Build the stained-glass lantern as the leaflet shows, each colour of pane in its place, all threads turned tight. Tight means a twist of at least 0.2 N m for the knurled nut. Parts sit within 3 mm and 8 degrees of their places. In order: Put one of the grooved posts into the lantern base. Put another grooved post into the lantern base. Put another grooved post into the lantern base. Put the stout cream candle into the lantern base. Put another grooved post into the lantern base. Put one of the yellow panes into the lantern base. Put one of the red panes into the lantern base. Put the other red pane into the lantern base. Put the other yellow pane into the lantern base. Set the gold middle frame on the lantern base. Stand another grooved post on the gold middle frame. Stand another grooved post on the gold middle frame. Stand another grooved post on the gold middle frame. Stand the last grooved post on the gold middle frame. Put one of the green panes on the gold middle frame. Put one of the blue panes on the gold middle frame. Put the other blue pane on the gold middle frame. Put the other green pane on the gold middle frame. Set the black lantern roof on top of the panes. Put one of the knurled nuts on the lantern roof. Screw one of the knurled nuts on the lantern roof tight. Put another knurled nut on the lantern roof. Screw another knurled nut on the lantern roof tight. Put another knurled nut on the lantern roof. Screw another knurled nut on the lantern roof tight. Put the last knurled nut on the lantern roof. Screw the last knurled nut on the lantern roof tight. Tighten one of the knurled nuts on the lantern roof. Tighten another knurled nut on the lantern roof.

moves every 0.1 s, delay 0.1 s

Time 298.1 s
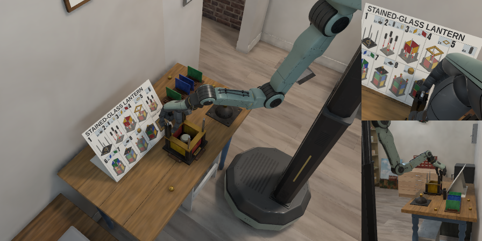C553 R488770454477592469419500559024t519526649i520586650m508552589r486549580e606747483

R504464513504496497500
R508464526505494497500
R511472538505494497500
R513486546504494496500
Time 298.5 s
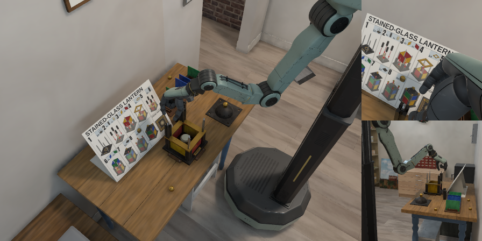C553 R491755463482595473415499553024t520526649i520586650m508552589r486549580e602746483

R515498550504494496500
R516504551504495497500
R516507550504496498500
R516507550504496498500
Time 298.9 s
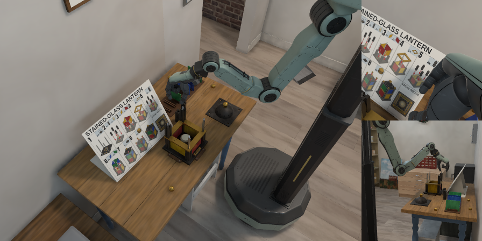C553 R498755485488597478411500546024t520526649i520586650m508552589r486549580e604747491

R516507550504496498500
R515507549504496498500
R514512546505496498500
R513520542505495497500
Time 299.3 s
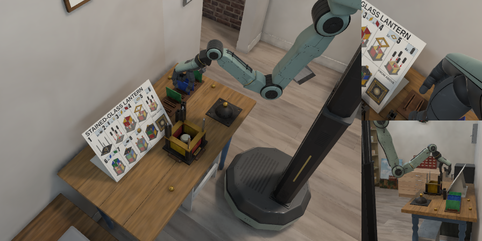C553 R505758508492598483408500540024t519526649i520586650m508552589r486549580e610749498

R510526531505495498500
R505529518504497499500
R502525508503498499500
R501517502
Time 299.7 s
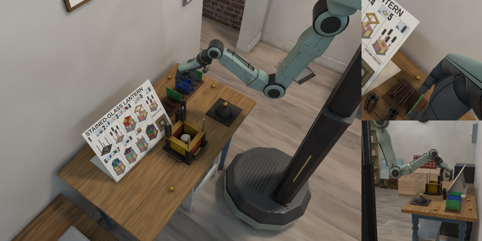C553 R508770520496599489406500534024t519526649i520586650m508552589r486549580e615750500

R500509500501499500500
R500504500
hold
hold
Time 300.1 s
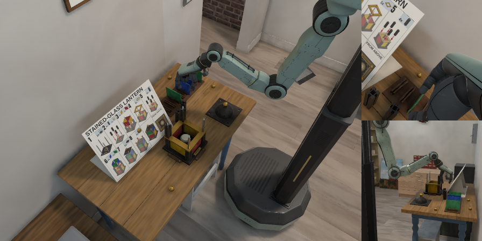C553 R508773520497599490405500533024t520526649i520586650m508552589r486549580e617751500

hold
R500502499
R500509500e500509500
R501517500e500518500
R500522500e501522500
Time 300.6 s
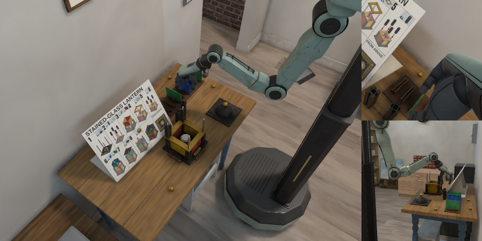C553 R509776520497599490405500533024t520526649i520586650m508552589r486549580e617752500

R500524500e501521499
R500523500e501521499
R500518500e499520500
R500510500e498516500
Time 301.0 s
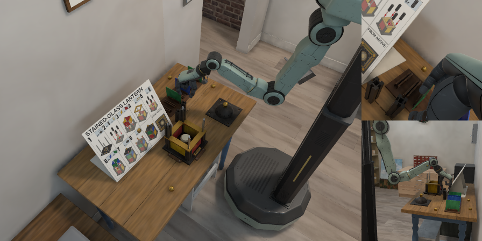C553 R509787520497599490405500533024t520526649i520586650m508552589r486549580e617762500

hold
R500500500
hold
hold
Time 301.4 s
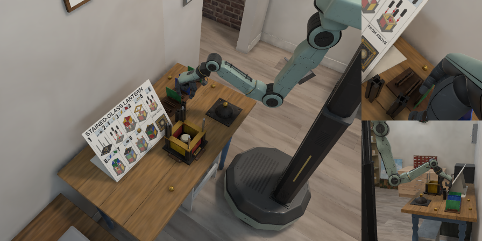C553 R509788520497599490405500533024t520526649i520586650m508552589r486549580e617766500

hold
R499503497
R498507493
R496512488501501500500
R495516485
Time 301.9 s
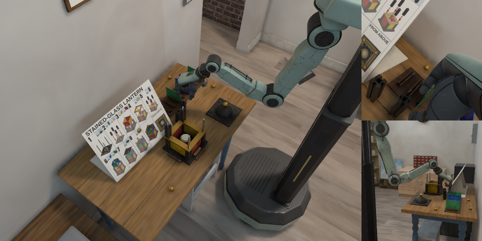C553 R508790518497599490406500533024t520526649i520586650m508552589r486549580e617766499

R496518488
R497517492500500500500
R499514496
R500509499
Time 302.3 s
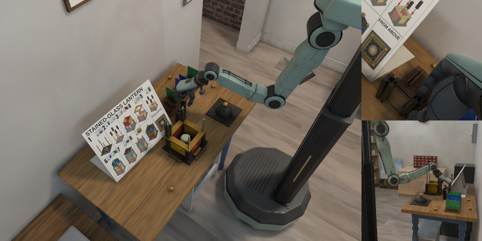C553 R506797513497600491406500534024t520526649i520586650m508552589r486549580e619766498

R500505500
hold
hold
Rt500502500i500497500
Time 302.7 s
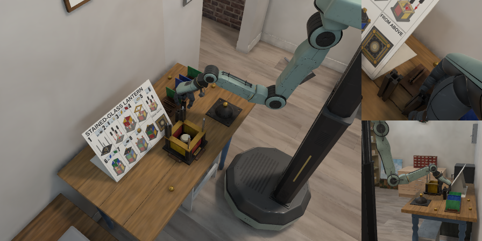C553 R506800513497600491406500534024t520526649i520586650m508552589r486549580e619766497

Rt500505500i501493500
Rt500508500i501491500
Rt500510500i501490500
Rt500511500i501489500
Rt500510500i501494500
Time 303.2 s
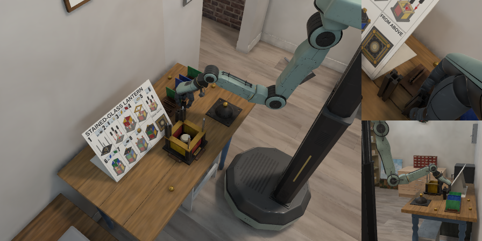C553 R506800513497600491406500534011t520534649i521577651m508552589r486549580e619766497

Rt500502499i500495498
Rt501507497i502490496m500500497r500500497
Rt501513495i502484494m500499496
Rt501515495m500500496r500500496
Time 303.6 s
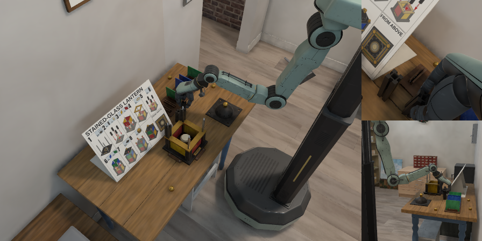C553 R506800513497600491406500534009t519535649i521574650m508552589r486549579e619766497

Rt501516495i502485495m500500496r500500497
Rt502516496m500500496r500500497
Rm500500496r500501497
Rm500500496r500501497
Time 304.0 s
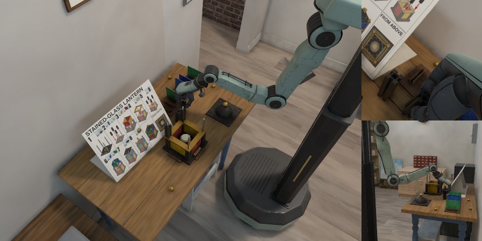C553 R506800513497600491406500534008t519536648i521573650m508552583r486549574e619766497

hold
R500499500m500500496r500501497
R500496500e499496500
R500490500i502485496m500501498r500501497e500490500
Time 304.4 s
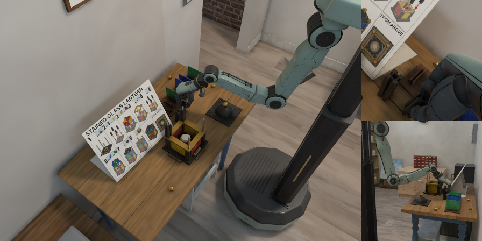C553 R506800513497600491406500534008t519536649i521573650m508552579r486550571e619766497

R500483500e500483500
R500477500e499479500
R500473500e498478500
R500474500e498479500
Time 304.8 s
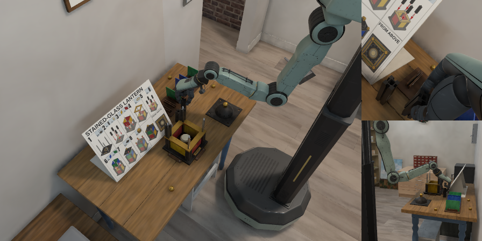C553 R506793513497600491406500534008t519537649i521574651m508553576r486551568e619760497

R500478500e499480500
R500481500e500480500
R500481500e500480500
R500479500e500480500
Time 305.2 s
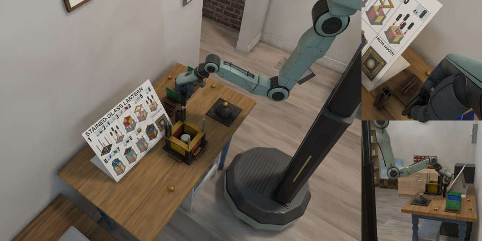C553 R506782513497600491406500534008t519537649i521574651m508553576r486551568e619751497

R500480500e500480500
R500481500e500480500
R501480500e500480500
R500479500e500480500
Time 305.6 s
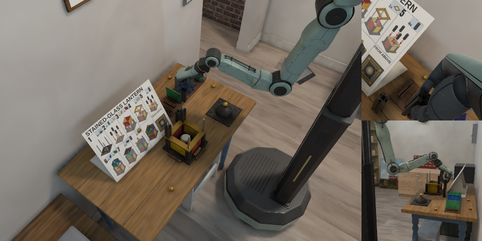C553 R506773513497600491406500534008t519537649i521574651m508553576r486551568e619742497

R500483500e500480500
R500489500e502482500
R500495500
hold
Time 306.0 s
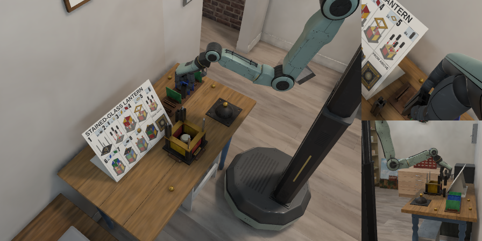C553 R506766513497600491406500534008t519537649i521574651m508553576r486551568e619733497

hold
hold
hold
R502496497t503515496m500501499r500501499
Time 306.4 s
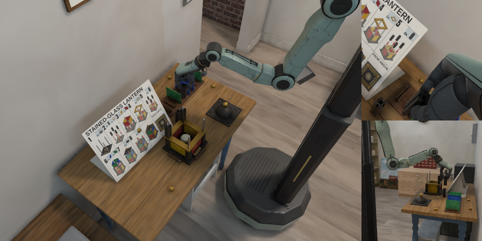C553 R506766513497600491406500534008t519537649i521574651m508553576r486551568e619733497

R505492491500502500500
R508486483500503500500
R512481475500504500500
R516477467500506500500
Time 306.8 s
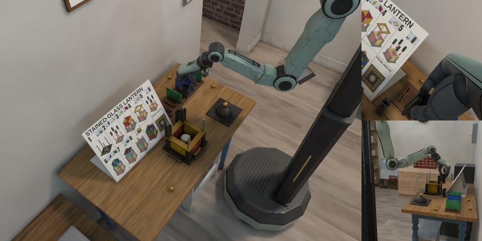C553 R509762508496600491407500537008t520536649i521574651m509554576r486552567e621733496

R518475461501506500500
R518475459501506500500
R518475459500507500500
R518475459499507499500
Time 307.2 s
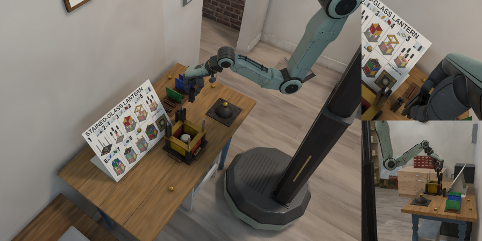C553 R517751491494600493411498546009t520536649i521574651m509554575r486552567e625734493

R519476458499506499500
R519481458500506499500
R518488459500506499500
R515498465500505499500
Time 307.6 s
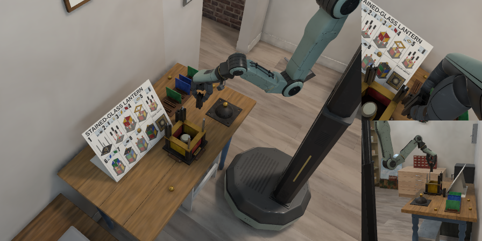C553 R525742472493600493416498555008t520536649i521574651m509554575r486552567e624733489

R512506474500504499500
R508508483499503499500
R504506490
R502503496
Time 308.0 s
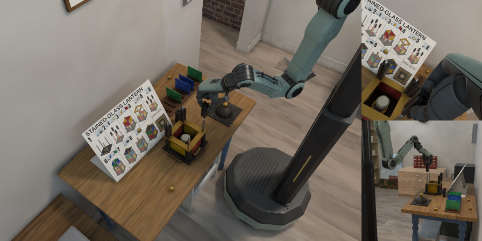C553 R530744462493600494420498560008t520536649i521574651m509554575r486552567e625733486

R501501499500500500500
hold
hold
hold
R499502501
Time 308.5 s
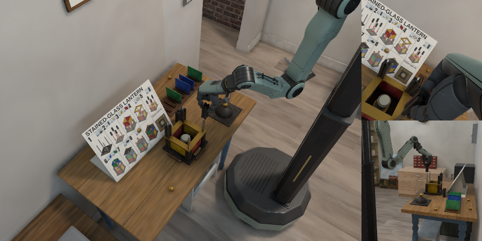C553 R530744461493600494420498560008t520536649i521574651m509554575r486552567e625733486

R499504501
R499505500
R499505500
R500505500
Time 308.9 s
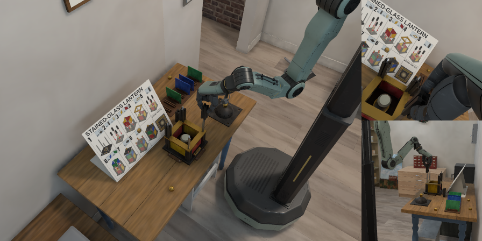C553 R530746462493600494420498560008t520536649i521574651m509554575r486552567e625733486

R501505500
R500505500
R500505500
R500505500
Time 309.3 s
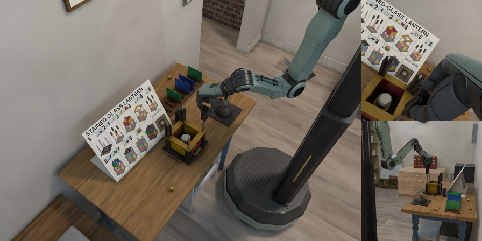C553 R530749462493600494420498560008t520536649i521574651m509554575r486552567e627734487

R500503500
hold
hold
R500505500
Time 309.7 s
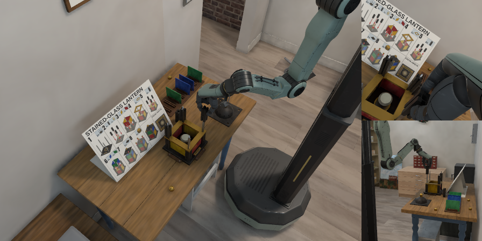C553 R530750462493600494420498560008t520536649i521574651m509554575r486552567e627734487

R500511500
R500520500
R501528500
R501532500
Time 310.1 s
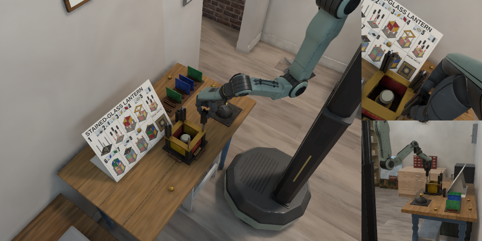C553 R529757462493600494420498560008t520536649i521574651m509554575r486552567e629734488

R500532500
R500526500
R500519500
R500513500
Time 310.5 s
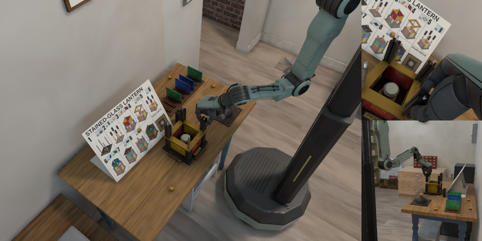C553 R530770462493600494420498560009t520536649i521574651m509554575r486552567e633734490

R501508500
R501503500
R500501500
hold
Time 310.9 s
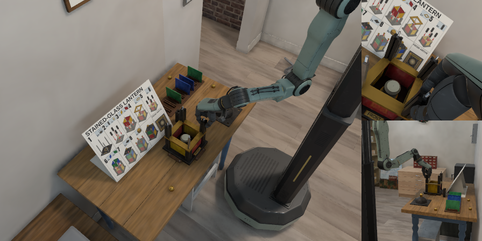C553 R530773462493600494420498560008t520537649i521574651m509554575r486552567e634734491

hold
Rt501511497i502488496
Rt501504499i501496499
Rt500499500i500501500
hold
Rt500499500i500501500
R500501500
Rt500497500i499503500
Rt500493500i498508499m500498503r500498504
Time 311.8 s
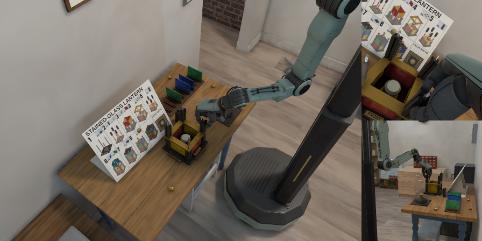C553 R530773462493600494420498560012t520534649i521576651m509554575r486552567e634734491

Rt500491500i499510499m500499505r500499506
Rt500494500m499499509r500499506
Rt500498500i500503500m499499509r500499506
Rm500500507r500499505
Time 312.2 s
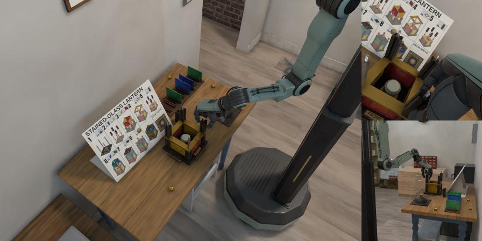C553 R530773462493600494420498560024t519526649i520586650m508553581r486551573e634734491

Rt500501500m500500503r500498505
Rm500501502
Rm500500502
hold
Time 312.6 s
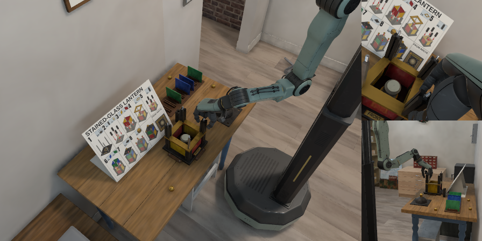C553 R530773462493600494420498560024t520527649i520587650m508552589r486548579e634734491

hold
R500495500
R500489501499500500500
R500479502498499501500
R499470504497499502500
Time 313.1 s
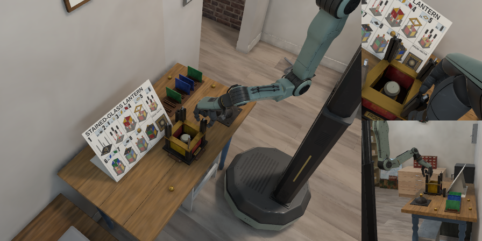C553 R530769462493599493420499560024t520527649i520586650m508552589r486548579e634734491

R495464509496499502500
R491463517495498503500
R484478528494498504500
R479498537493498504500
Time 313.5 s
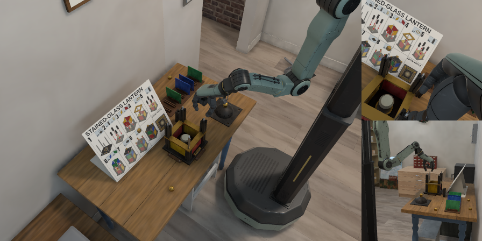C553 R526754467488598485418499557024t520527649i520586650m508552589r486548579e633734491

R478515539494498504500
R479526536496499503500
R481531534497499503500
R481532533497499503500
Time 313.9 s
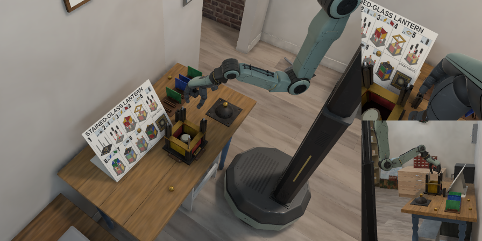C553 R516761483485596477416501555024t520527649i520586650m508552589r486548579e634734493

R481533533497500503500
R481533532496500503500
R483533531497500503500
R485531528497500503500
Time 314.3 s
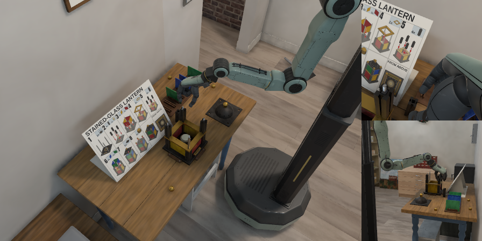C553 R508775497483594470415501553024t520527649i520586650m508552589r486548579e631734494

R490529519498500502500
R494526511499500502500
R498519505499500502500
R500512501
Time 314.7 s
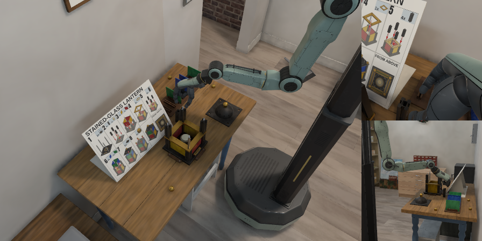C553 R503787504480592467415501553024t520527649i520586650m508552589r486548579e628734496

R501506500
R500502500500500500500
hold
hold
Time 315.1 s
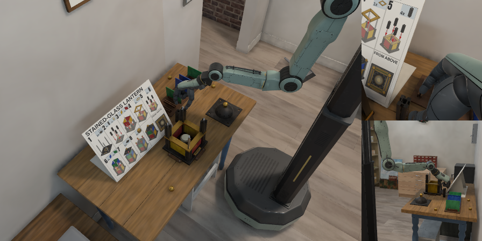C553 R504789505480592467415500553024t520527649i520586650m508552589r486548579e628734496

R499503497
R497506493
R493510489
R491514486
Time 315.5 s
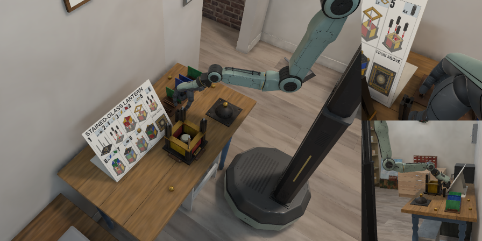C553 R502791503480592467415500553024t520527649i520586650m508552589r486548579e627734496

R493517488
R495516493
R498512497
R500508499
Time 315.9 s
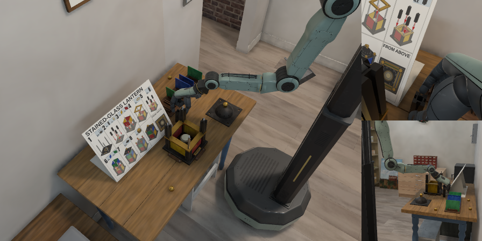C553 R499798498480592467415500553024t520527649i520586650m508552589r486548579e624733495

hold
R500501500
Rt500502500i500499500
Rt500505500i500495500
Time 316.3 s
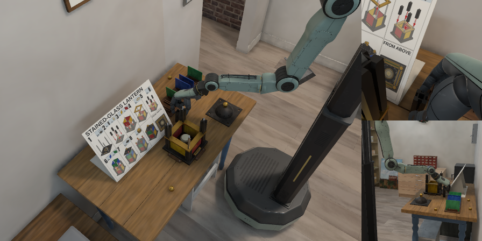C553 R500800498480592467415500553023t520527649i520586650m508552589r486548579e623733495

Rt500508500i501492500
Rt500510500i501490500
Rt500511500i501489500
Rt500507500
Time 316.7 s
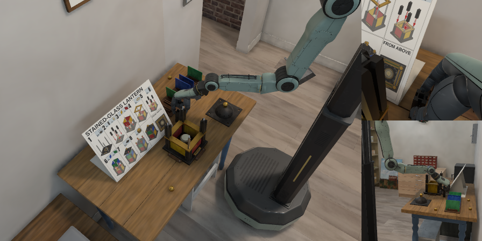C553 R500800498480592467415500553010t520536649i521577650m508552589r486548579e623733495

Rt500503498i500496498m500500499
Rt501508496i501491496m500500497r500501497
Rt501514495i502487495m500500496r500500496
Rm500500496
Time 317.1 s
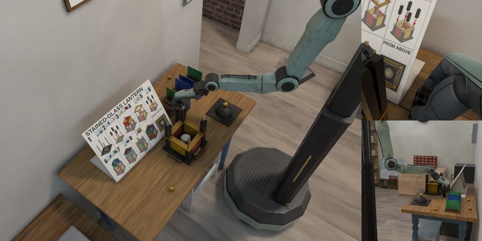C553 R500800498480592467415500553008t520537648i521575649m508552587r486549577e623733495

Rm500500496r500500497
Rt502514496m500500496r500500497
Rm500500496r500501497
Rm500500496r500501497
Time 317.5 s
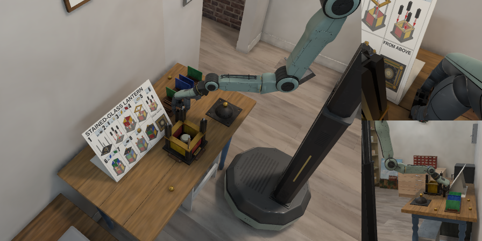C553 R500800498480592467415500553007t519537648i521575649m508552582r486549573e623733495

hold
R500499500m500500497r500501497
R500494500
R500487500m500501498r500501497
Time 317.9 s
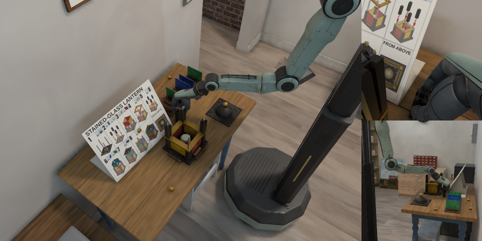C553 R499799498480592467415500553007t519537648i521575649m508552578r486550570e623733495

R501476500
R501465500500501500500
R500455500
R499449500500501500500
